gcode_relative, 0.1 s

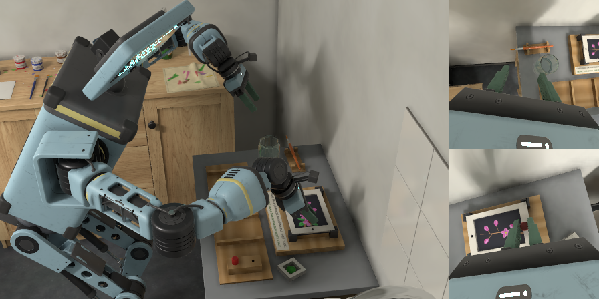R 680 -236 90, 56 7 -82, 11 -99 -1, 16. L 536 213 183, 55 -10 -83, -17 -99 0, 60. Base. Camera 497 -1400 1160, -3 81 -58, 100 1 -4

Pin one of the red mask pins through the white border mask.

T1 G91 G1 X3.6 Y-0.2 Z-5.1 A0.0 B0.0 C0.0 S0.0
